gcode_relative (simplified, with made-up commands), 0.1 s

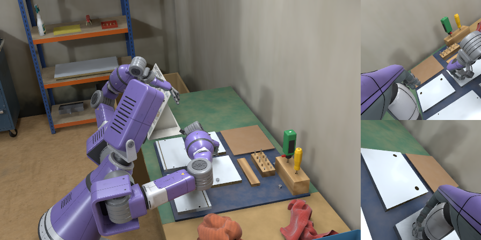R 515 225 886, -4 -3 -100, 87 50 -5, 2, tips 16 35 124, 17 59 125, 7 45 62, -10 43 56. L 352 369 1134, 0 0 -100, -100 0 0, 96, tips 15 12 123, 21 -106 124, 4 -106 125, -13 -107 122. Base. Camera 125 -1322 1999, 15 86 -49, 98 -21 -6

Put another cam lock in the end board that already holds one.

T1 G91 G1 X0.6 Y0.1 Z-0.8 A0.0 B0.0 C0.0 S0.0
